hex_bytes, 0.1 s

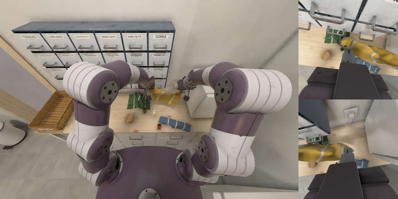R 219 490 483, 0 86 52, 100 0 0, 2. L -16 491 488, 0 86 51, 100 0 -1, 2. Base. Head 0 52. Camera 827, 0 78 62, 100 0 0

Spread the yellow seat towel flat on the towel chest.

7C18187D68017F67FFF807C27E87D18047EC7F5F77800800800800800
